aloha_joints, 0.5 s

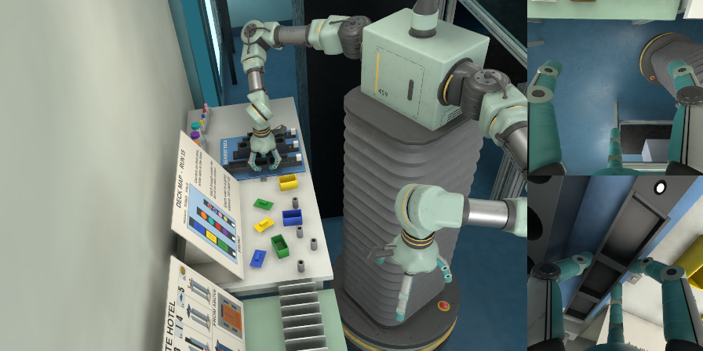R joints 72 70 -111 121 81 -76 21, 330 -372 35, 0 -6 -100, 50 87 -5, 46, tips 0 -41 147, 21 16 144, -21 15 144. L joints 83 65 -75 105 -133 124 -93, 455 382 270, 0 0 -100, 0 -100 0, 142, tips 0 82 147, 71 -41 147, -71 -41 147. Torso joints 511. Base. Camera 962 723 1136, -36 -64 -67, -81 57 -11
[1.456, 1.131, -1.307, 1.835, -2.328, 2.156, -1.625, 1.00, 0.000, 0.082, 0.147, 0.071, -0.041, 0.147, -0.071, -0.041, 0.147, 1.252, 1.217, -1.943, 2.108, 1.419, -1.322, 0.374, 0.32, 0.000, -0.041, 0.147, 0.021, 0.016, 0.144, -0.021, 0.015, 0.144, 0.511, 0.000, 0.000, 0.000]

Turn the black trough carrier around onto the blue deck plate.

[1.456, 1.131, -1.307, 1.835, -2.328, 2.156, -1.625, 1.00, 0.000, 0.082, 0.147, 0.071, -0.041, 0.147, -0.071, -0.041, 0.147, 1.235, 1.207, -1.945, 2.092, 1.400, -1.304, 0.372, 0.22, 0.000, -0.040, 0.147, 0.020, 0.015, 0.145, -0.021, 0.015, 0.144, 0.511, 0.000, 0.000, 0.000]
